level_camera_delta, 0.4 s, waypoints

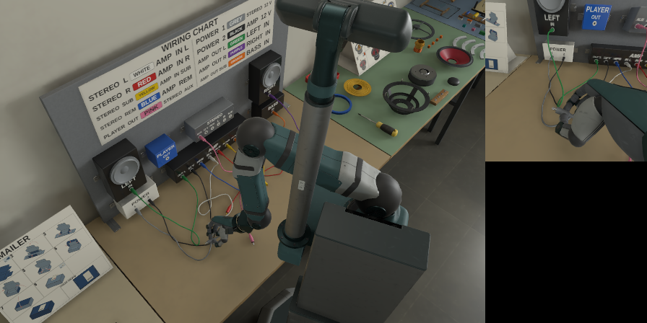R -112 1251 679, -43 81 -40, -52 14 84, 1, tips 18 35 106, 19 56 108, 7 45 63. Base. Camera 1326, 0 77 64, 100 0 0

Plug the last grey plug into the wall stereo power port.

R517451592477546492499t500509495i501491495m500500500 B500500500
